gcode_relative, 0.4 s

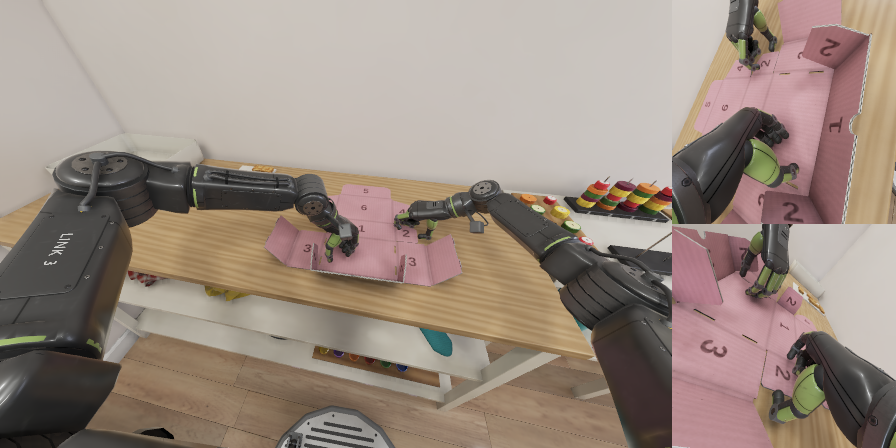R 607 -141 7, 4 25 -97, 16 95 26, 34, tips 15 13 109, 15 81 111, 6 44 74, -10 40 66, -21 39 59. L 485 57 23, -15 15 -98, -67 71 21, 41, tips 15 -19 124, 21 -75 125, 4 -75 125, -12 -76 122, -28 -78 109. Base. Head 8 43. Camera 100 12 495, 73 10 -68, 14 -99 0

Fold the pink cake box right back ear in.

T1 G91 G1 X0.2 Y5.5 Z-0.2
T1 M100 (thumb) -0.2 0.9 -0.2
T2 G91 G1 X-0.1 Y-0.4 Z0.1 A0.0 B0.0 C0.0 S53.9
T2 M100 (index) 0.5 1.0 -0.2
T2 M100 (middle) 1.0 0.6 -0.1
